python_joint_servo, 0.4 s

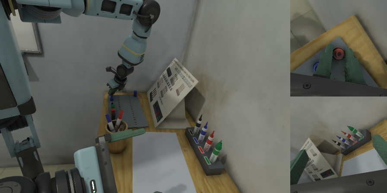R joints 62 -13 -74 59 120 -19 141, 420 333 244, 7 99 -10, 75 -12 -65, 110. L joints 33 94 -132 99 113 -7 -9, -209 552 40, -47 -15 -87, -31 95 0, 19. Torso joints 488. Base. Camera 563 194 503, -68 55 -49, 58 81 11
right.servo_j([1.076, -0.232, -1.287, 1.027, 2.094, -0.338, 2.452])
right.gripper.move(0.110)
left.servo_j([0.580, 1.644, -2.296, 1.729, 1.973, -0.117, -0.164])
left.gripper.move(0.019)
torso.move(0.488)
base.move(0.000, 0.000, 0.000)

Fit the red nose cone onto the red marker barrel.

right.servo_j([1.077, -0.233, -1.290, 1.022, 2.106, -0.338, 2.443])
left.servo_j([0.292, 1.849, -1.942, 1.925, 1.540, -0.203, 0.129])
left.gripper.move(0.000)
